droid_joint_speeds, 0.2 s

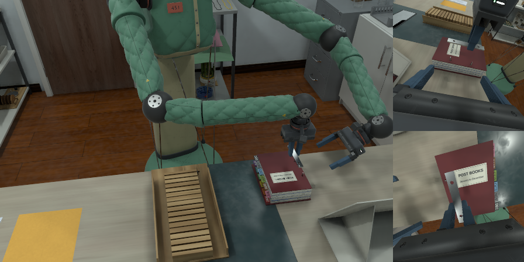R joints 60 6 -71 77 57 -96 79, 802 178 135, -1 0 -100, -26 -97 0, 17. L joints 58 44 -71 67 129 -78 82, 857 283 127, -23 -81 -54, -96 27 0, 110. Torso joints 779. Base. Camera 1576 -504 1012, -74 28 -62, 38 92 -3

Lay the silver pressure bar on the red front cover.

[-0.08, -0.07, -0.04, -0.18, -0.09, 0.13, -0.06, 1.00, 0.00, 0.00, 0.00, 0.00, 0.00, 0.00, 0.00, 0.00, 0.001, 0.000, 0.000, 0.00]
